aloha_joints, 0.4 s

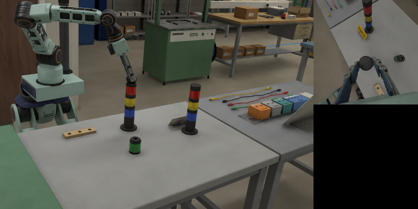R joints 50 48 98 100 -41 66 -16, 498 191 277, 15 37 -92, 93 -37 0, 48. Torso joints 296. Camera 1756 -725 787, -70 61 -39, 63 78 8
[0.866, 0.842, 1.716, 1.749, -0.718, 1.159, -0.283, 0.35, 0.296]

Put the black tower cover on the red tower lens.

[0.867, 0.844, 1.708, 1.760, -0.723, 1.146, -0.280, 0.28, 0.296]
